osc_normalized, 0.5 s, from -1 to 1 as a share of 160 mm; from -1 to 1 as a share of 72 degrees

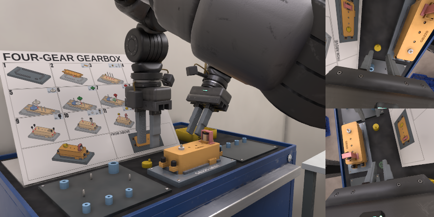R 553 155 64, -22 51 -83, 92 39 0, 18. L 491 301 65, -1 -1 -100, -92 -39 1, 36. Camera -103 466 229, 94 -32 -15, -32 -95 0

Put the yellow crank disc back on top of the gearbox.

[0.025, 0.013, -0.020, 0.008, 0.002, 0.002, 0.67, 0.026, 0.005, -0.122, 0.000, 0.000, 0.000, 0.35]
